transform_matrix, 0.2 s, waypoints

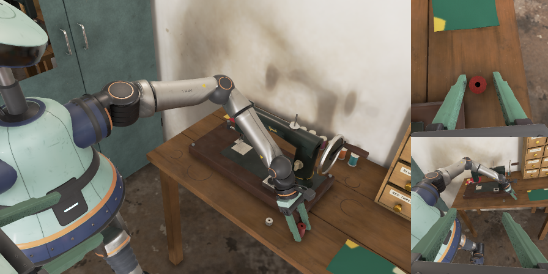R 376 -74 518, -24 87 -43, 94 11 -32, 80. L 501 508 24, 50 1 -87, 0 -100 -1, 46. Camera 728 -172 928, -53 57 -63, 73 68 0
right matrix: 0.230 0.943 -0.242 0.376 0.481 0.106 0.870 -0.074 0.846 -0.316 -0.429 0.518; gripper: 0.080
left matrix: 0.867 0.002 0.498 0.501 -0.001 -1.000 0.007 0.508 0.498 -0.006 -0.867 0.024; gripper: 0.046

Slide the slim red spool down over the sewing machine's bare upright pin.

right matrix: 0.230 0.943 -0.242 0.376 0.481 0.106 0.870 -0.073 0.846 -0.316 -0.429 0.518
left matrix: 0.867 0.003 0.498 0.501 0.000 -1.000 0.007 0.508 0.498 -0.006 -0.867 0.024; gripper: 0.007
